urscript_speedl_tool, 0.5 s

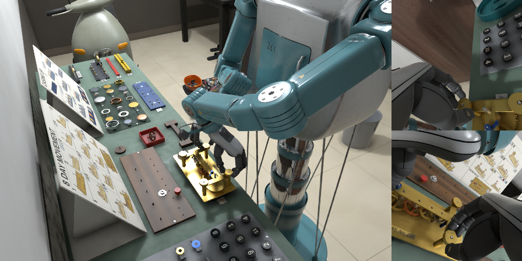R 8 635 797, 0 100 0, -98 0 -21, 18, tips 10 29 124, 24 63 125, 6 63 125. L 73 636 671, 0 100 1, -88 0 47, 17, tips 22 -30 124, 24 -65 126, 5 -59 124. Base. Camera 717, -2 59 81, 100 4 0

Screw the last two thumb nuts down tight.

speedl(in_tool([0.000, 0.001, 0.000, -0.01, 0.00, -1.36]), a=5) # right
rq_move(183) # right
set_thumb([0.001, -0.008, 0.000]) # right
set_index([0.000, 0.009, 0.000]) # right
set_middle([0.000, 0.010, 0.001]) # right
speedl(in_tool([-0.002, 0.001, -0.001, 0.00, 0.00, -1.36]), a=5) # left
rq_move(177) # left
set_thumb([-0.008, 0.012, 0.001]) # left
set_index([0.000, -0.007, 0.000]) # left
set_middle([0.001, -0.019, 0.001]) # left
set_base([0.000, 0.000, 0.000])
